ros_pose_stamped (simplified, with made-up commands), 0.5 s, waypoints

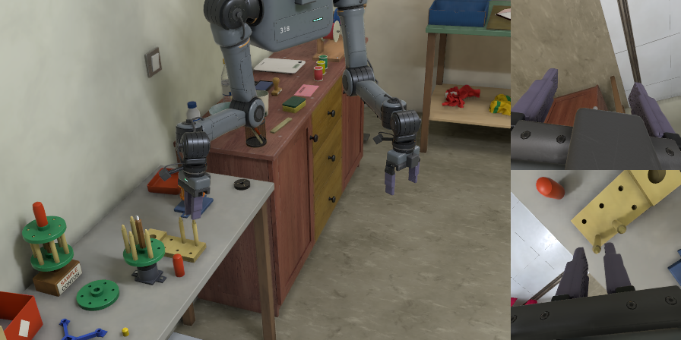R 197 -528 134, 0 -18 -98, -100 0 0, 24. L 459 61 98, 0 0 -100, 0 -100 0, 94. Base. Camera 1514 -1219 1092, -71 50 -49, 60 79 -7
right_pose: {position: {x: 0.1965, y: -0.5277, z: 0.1338}, orientation: {x: 0.703, y: -0.705, z: 0.064, w: 0.062}}
right_gripper: {position: 0.0239}
left_pose: {position: {x: 0.4592, y: 0.0607, z: 0.0975}, orientation: {x: -1.000, y: 0.000, z: 0.000, w: 0.000}}
left_gripper: {position: 0.0940}
base: {forward: 0.0000, left: 0.0000, turn_left: 0.000}

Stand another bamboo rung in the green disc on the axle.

right_pose: {position: {x: 0.1968, y: -0.5300, z: 0.0861}, orientation: {x: 0.703, y: -0.706, z: 0.063, w: 0.063}}
left_pose: {position: {x: 0.4593, y: 0.0605, z: 0.0977}, orientation: {x: -1.000, y: 0.000, z: 0.000, w: 0.000}}
base: {forward: -0.0001, left: -0.0001, turn_left: 0.000}
